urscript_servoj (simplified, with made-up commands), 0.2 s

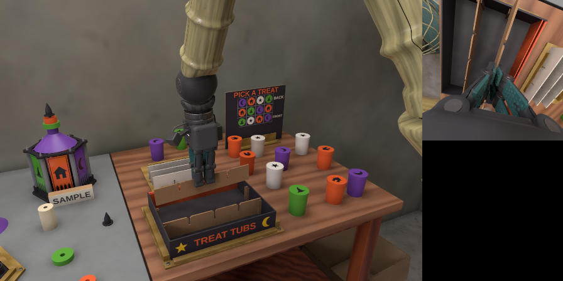R joints 153 6 -36 124 17 -32 -89, 509 -521 907, -3 -2 -100, 64 -77 0, 2. Torso joints 535. Base. Camera 288 124 1302, 27 -87 -40, -96 -29 -1
servoj([2.6639, 0.1019, -0.6236, 2.1600, 0.3001, -0.5648, -1.5610])
rq_move(250)
set_torso([0.535])
set_base([0.000, 0.000, 0.0000])

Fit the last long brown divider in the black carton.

servoj([2.6561, 0.1094, -0.6189, 2.1606, 0.3009, -0.5526, -1.5607])
rq_move(255)
set_base([0.000, 0.000, -0.0003])
